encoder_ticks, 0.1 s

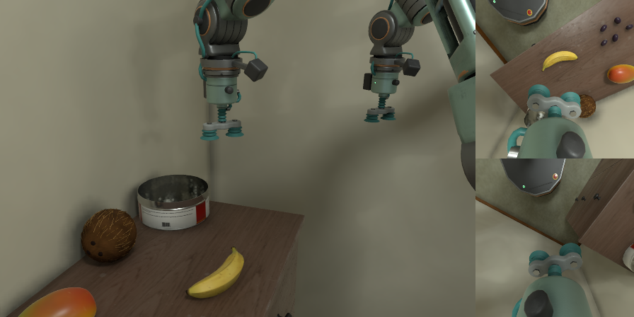R joints 136 -7 69 88 63 -46 8, 453 75 1075, 0 0 -100, 0 100 0, 40. L joints 150 -5 -53 108 -42 -48 -14, 440 458 1087, 0 0 -100, 0 100 0, 40. Torso joints 633. Camera -158 715 1270, 85 -41 -33, -43 -90 0
3593,1966,2828,3048,2766,1521,2134,40,3753,1990,1449,3274,1569,1499,1894,40,633

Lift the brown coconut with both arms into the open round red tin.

3600,1965,2827,3042,2768,1512,2130,40,3758,1989,1448,3269,1566,1490,1898,40,609
